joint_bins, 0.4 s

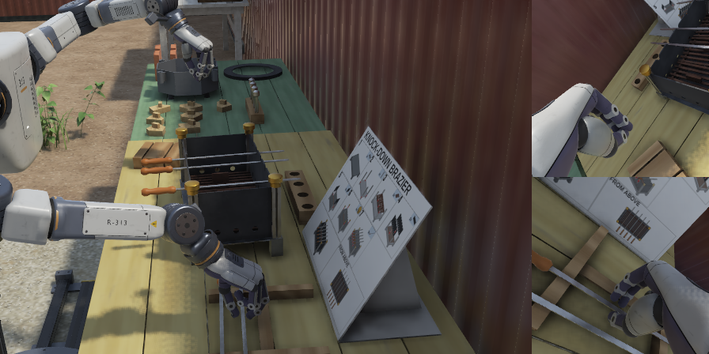R joints 58 74 -75 93 61 -41 32, 569 -457 34, 0 0 -100, 100 -4 0, 12, tips 15 33 125, 24 61 125, 7 59 126, -10 40 66, -22 39 60. L joints 119 73 -103 112 94 -64 16, 520 301 293, 0 0 -100, -91 42 0, 0, tips 14 -43 122, 23 -49 125, 5 -51 125, -10 -42 60, -21 -40 55. Torso joints 654. Base. Camera 501 -1454 732, 11 91 -39, 99 -12 -2

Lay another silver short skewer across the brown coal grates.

127 127 128 127 127 129 130 0 128 132 128 128 122 128 128 124 128 128 128 128 128 128 128 128 128 128 128 128 128 128 0 128 128 128 128 128 128 128 128 128 128 128 128 128 128 128 128 128 128 128
